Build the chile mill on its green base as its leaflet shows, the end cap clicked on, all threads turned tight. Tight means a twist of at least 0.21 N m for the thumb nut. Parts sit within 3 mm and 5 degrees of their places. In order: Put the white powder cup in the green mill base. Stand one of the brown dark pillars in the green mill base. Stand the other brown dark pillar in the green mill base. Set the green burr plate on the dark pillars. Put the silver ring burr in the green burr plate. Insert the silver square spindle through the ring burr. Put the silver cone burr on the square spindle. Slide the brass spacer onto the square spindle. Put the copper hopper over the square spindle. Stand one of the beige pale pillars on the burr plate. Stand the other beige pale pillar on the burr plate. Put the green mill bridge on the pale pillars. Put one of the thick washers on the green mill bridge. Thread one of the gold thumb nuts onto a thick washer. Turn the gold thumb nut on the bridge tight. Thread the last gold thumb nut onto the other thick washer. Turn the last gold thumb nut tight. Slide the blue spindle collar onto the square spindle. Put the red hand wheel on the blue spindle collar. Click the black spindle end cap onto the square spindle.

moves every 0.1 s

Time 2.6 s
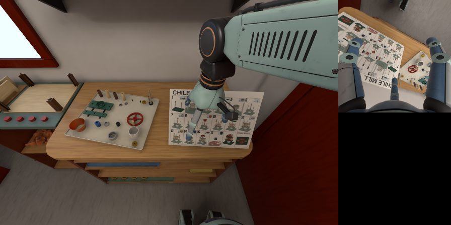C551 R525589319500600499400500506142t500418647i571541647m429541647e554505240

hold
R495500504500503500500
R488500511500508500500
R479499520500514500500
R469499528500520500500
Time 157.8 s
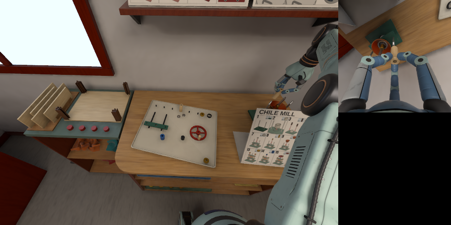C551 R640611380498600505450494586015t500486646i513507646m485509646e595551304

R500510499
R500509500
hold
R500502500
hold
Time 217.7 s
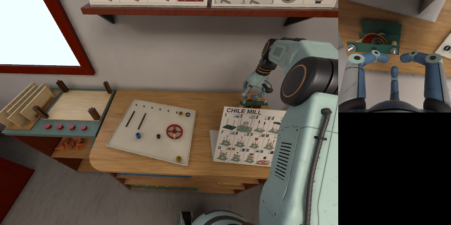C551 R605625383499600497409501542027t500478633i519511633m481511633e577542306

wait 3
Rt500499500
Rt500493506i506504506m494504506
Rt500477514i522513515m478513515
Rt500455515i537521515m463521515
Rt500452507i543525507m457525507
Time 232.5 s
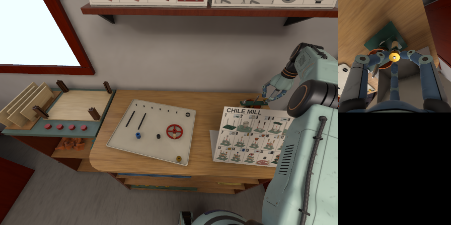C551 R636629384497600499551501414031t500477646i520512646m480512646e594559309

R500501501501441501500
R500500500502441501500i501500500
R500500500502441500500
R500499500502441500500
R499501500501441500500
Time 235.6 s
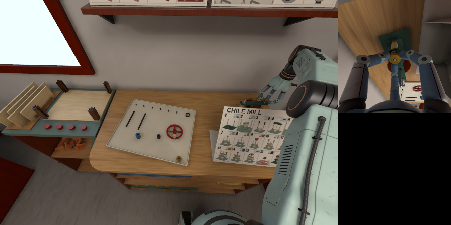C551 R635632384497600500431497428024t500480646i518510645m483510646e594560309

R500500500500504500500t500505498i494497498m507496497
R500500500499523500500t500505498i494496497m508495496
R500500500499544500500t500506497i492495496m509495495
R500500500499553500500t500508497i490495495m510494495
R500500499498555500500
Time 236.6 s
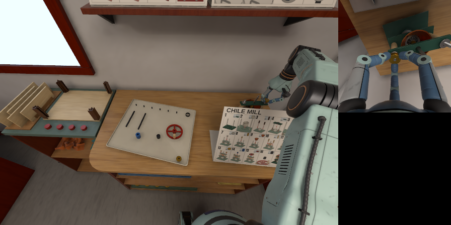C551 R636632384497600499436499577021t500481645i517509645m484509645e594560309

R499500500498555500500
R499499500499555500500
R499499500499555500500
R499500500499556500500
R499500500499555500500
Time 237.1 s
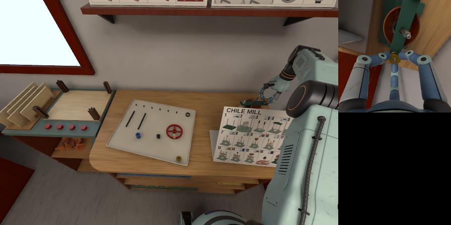C551 R636632384497600499534502594021t500481645i517509645m484509645e594560309

R499500500499555500500
R499500501499555501500
R499500501499554501500
R499500501499555500500
R499500501498555500500
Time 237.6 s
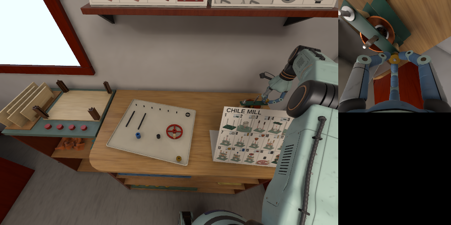C551 R635632384497600499598503518021t500481645i517509645m484509645e594560309

R499500501498555500500
R500500501499555500500
R500500501499555500500
R500500501499555500500
R500500501499555500500
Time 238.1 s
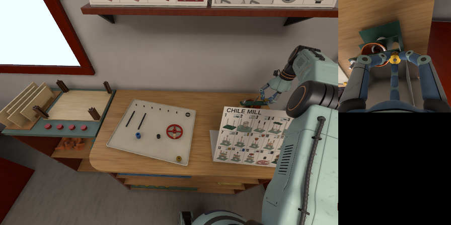C551 R635632384497600499566502425021t500482645i517510645m484509646e594560309

R500500501499554500500
R500500501498555500500
R500500500498555500500
R500500500499551499500
R500500500499532499500
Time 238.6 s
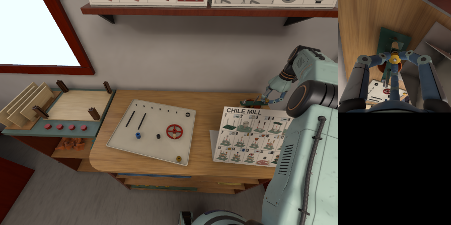C551 R635632384497600499475499403021t500482645i517509645m484509646e594560309

R500500500500511500500
Rt500506497i491496496m508495496
R501500500500500500500
hold
R500500500t500507497m509495496
hold
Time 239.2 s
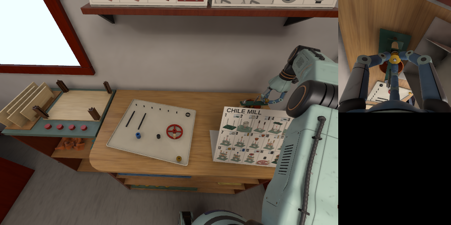C551 R635632384497600499471499404022t500481645i517510645m484509646e594560309

Rt500505498i493497497m507496497
R501498500t500502499i498499499m502499499
R501496500500496500500t500499500i501500500m499500500
R501494500501477500500t500497500i502501500m498501500
R501493500501457500500
R501496500501447500500
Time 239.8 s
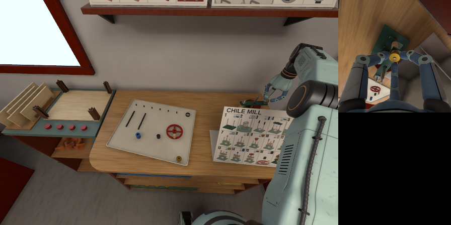C551 R636629384497600499514500401027t500478646i519511645m482510646e594560309

R500500500501445500500t500499500m498501500
R500501500501445500500t500498501i501501501m498502500
R500500500501445501500t500498501i502501501m498502500
R500500500501445501500t500498501
R500500500502446500500
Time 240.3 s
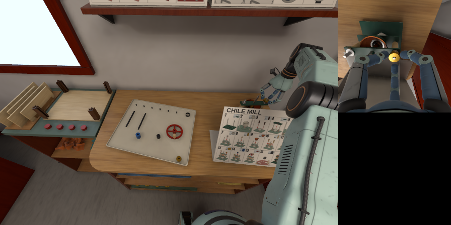C551 R636630384497600499593503462031t500476647i520512646m479512646e594561309

R500499500502445500500
R499500499501445500500
R500501500501445500500
R500500500501445500500
R500500500501445501500m499500500
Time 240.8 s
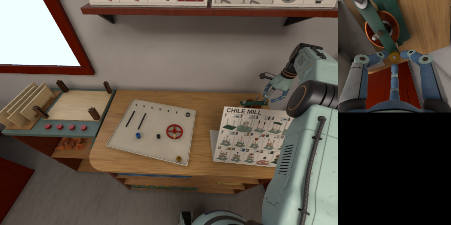C551 R636630384497600499580503560032t500476647i521512646m479512646e594560309

R500500500501445501500
R500500500502445500500
R500499500502445500500
R500500500501445500500
R500501500501446500500
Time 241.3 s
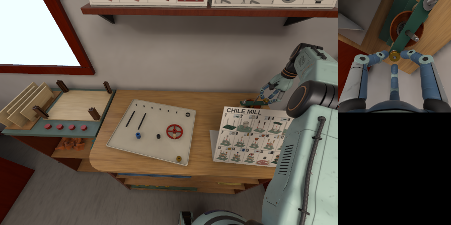C551 R636630384497600499488500599032t500476647i521512646m478512646e594560309

R500500500501446500500
R500500500502445500500
R500500500502445500500
R500500500501446500500
R500500500501445500500
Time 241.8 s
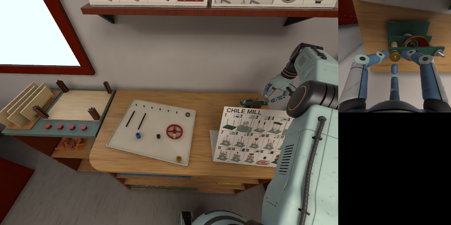C551 R636630384497600499409497540032t500476647i521512646m478512646e594560309

R500500500501445500500
R500500500502445500500
R499501500502446500500
R499504500501446500500
R499507500501449500500
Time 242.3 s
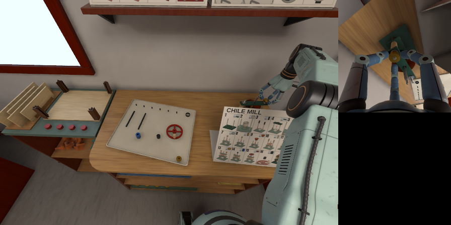C551 R635631384497600499418497442032t500476647i521512646m478512646e594560309

R500506500501468500500
R500502500501489500500
R500500500
R500500500500500500500
Rt500505500i497498500m503498500
hold
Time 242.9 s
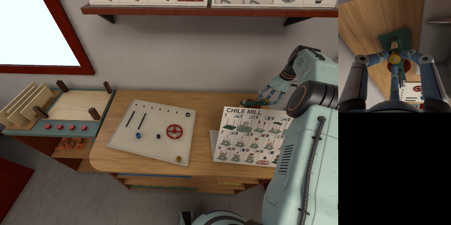C551 R635632384497600499431497428031t500477647i520512646m479512646e594560309

Ri496498500m503498500
Ri499500500m501500500
Rt500504498i495497498m505497498
Rt500506497i493496496m506497497
R500500500500504500500i494496497
R500500500499523500500t500506497i493495496m506497497
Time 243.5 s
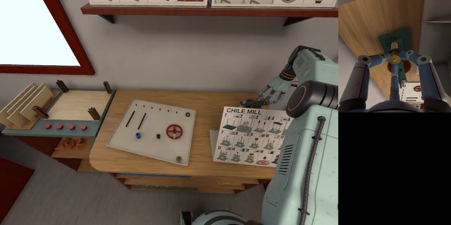C551 R635632384497600499429497430023t500481646i517510646m483510645e594560309

R500499500499543500500t500507497i491494496m507495497
R500499500499553500500
R500499500498555500500t500509496i488494494m508493495
R500499500498555500500t500510495i487493493m510492494
R499500500498555500500t500511495i485492492m511491494
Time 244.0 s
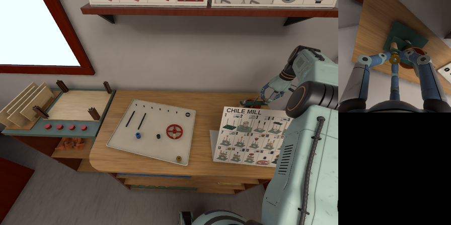C551 R635632384497600499401497515022t500482646i517509646m484510645e594560309

R499499500499555500500
R500499500499555500500
R500499500498555500500
R500499500498555500500
R500499500499555500500
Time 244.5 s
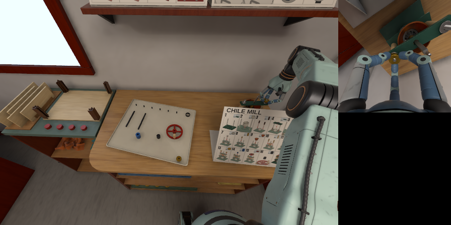C551 R635632384497600499464500593021t500481646i517509645m484509645e594560309

R499499500499554500500
R499499500498555500500
R500499500498555500500
R500499500499554500500
R499499500499555500500
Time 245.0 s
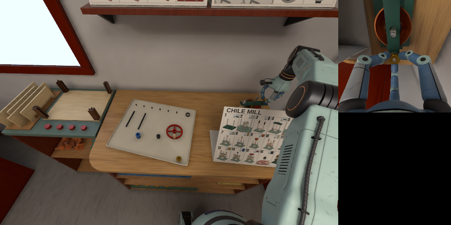C551 R635632384497600499561502579021t500481646i516509645m484509645e594560309

R499499500499555500500
R499499500499555500500
R499499500499555500500t500512495i487492493
R499499500499555500500
R499499500499556500500
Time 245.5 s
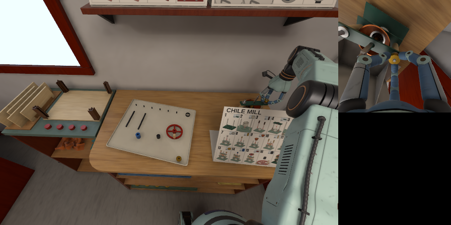C551 R635632384497600499599503487021t500482646i516510645m484510645e594560309

R499500500499555500500
R500500500499555500500
R500499500499555500500
R500499500499555500500
R500500501499555500500
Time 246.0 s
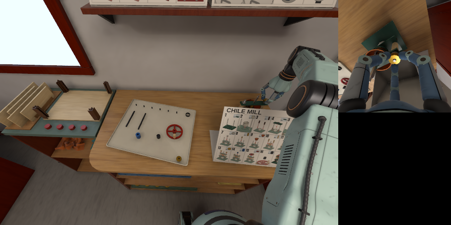C551 R635632384497600500539501408021t500482646i516510645m484510645e594559309

R499500501498555500500i487491493m510490494
R499499500498552500500
R500500500499532500500
R500500500500511500500
hold
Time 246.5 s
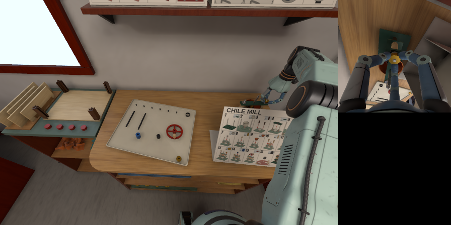C551 R635632384497600499471498404021t500482646i516510646m484509645e594560309

Rt500509495i490492494m508492495
R500499500t500506498i494495497m504495498
R500497500t500502499i498498499m502498499
R500496501500496500500t500499500i501501500m499501500
R501494501501477500500t500497500i502502500m498502500
R501494500501457500500i502501500m498501500
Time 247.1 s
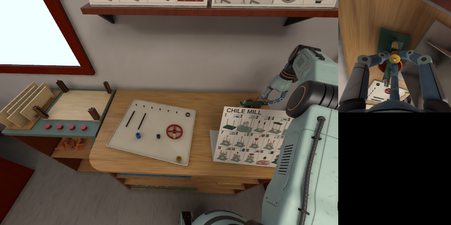C551 R636631384497600499485499401026t500480646i519511646m482511646e594560309

R500496500501447500500
R500500500501445500500t500498500
R500500500502445501500t500498500i501501500m498501500
R500500500502445501500t500498500i502501500
R500500499501445500500m498501501
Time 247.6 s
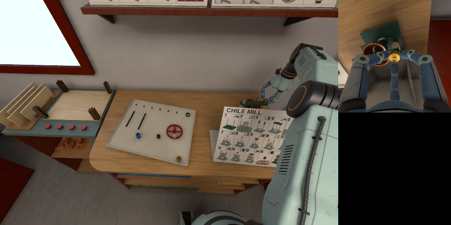C551 R636630384497600500577502436031t500476647i520512646m480512646e594560309

R500500499501446500500
R500500500502445500500
R500500500502445500500
R500500500501446500500
R500500501501445500500
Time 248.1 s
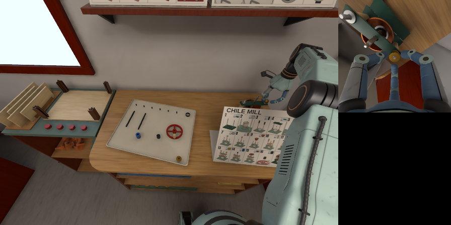C551 R636630384497600499594503534033t500476647i521512646m479512647e594560309

R500500501501445500500
R500500500501446500500
R500500499501445500500
R500500499502445500500
R500500500502445501500
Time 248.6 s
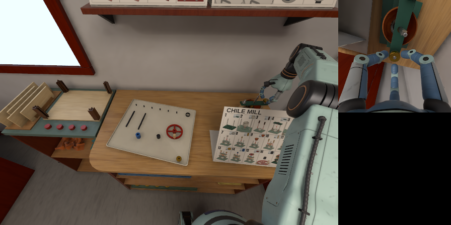C551 R636630384497600500519501598033t500476647i521512646m479512647e594559309

R500500501501445500500
R500500501501446500500
R500500500501446500500
R500500499501445500500
R500500500502445500500
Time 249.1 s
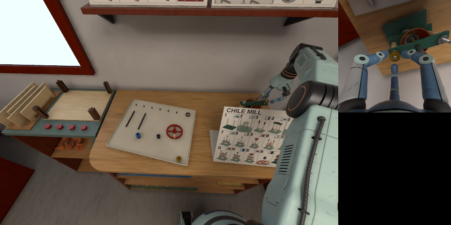C551 R636630384497600499426498567033t500476647i521512646m479512647e594560309

R500500500502445500500
R500500500501445500500
R500500500501445500500
R500501500501445500500
R499504500502446500500
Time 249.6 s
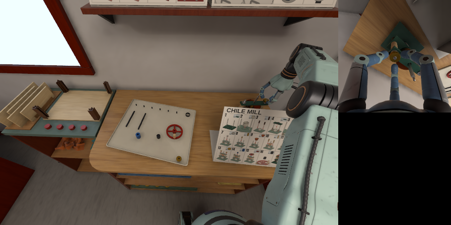C551 R636630384497600499405497469033t500476647i521512646m479512647e594560309

R498508500502449500500
R499505500501468500500
R500502500500489500500
hold
hold
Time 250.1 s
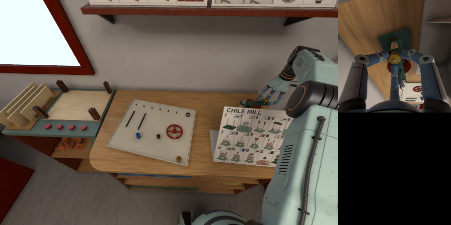C551 R635632384497600499431497428033t500476647i521512646m479512647e594560309

Rt500505500i496498500m505497500
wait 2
Rt500501499i499499499m502499498
Rt500506497i493496497m507496496
Rt500511495i488493494m513493493
R500499500500504500500t500512495i486492493m514492493
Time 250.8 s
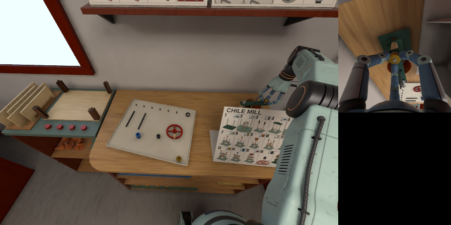C551 R635632384497600499431497428022t500480646i517510646m484509645e594560309

R500499500500523500500
R500499500499543500500t500511495
R500499500498553500500
R500499500498555500500i486494493m512491493
R500499500499555500500
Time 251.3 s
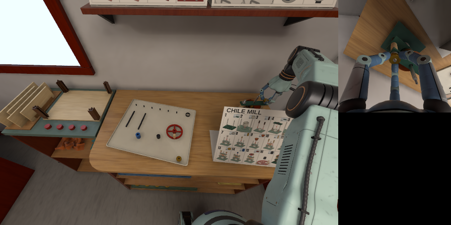C551 R635632384497600499400497494022t500481646i517509645m485510645e594561309

R499499500499555500500
R499499500498555500500
R499499500498555500500
R499499500499555500500
R499499500499555500500
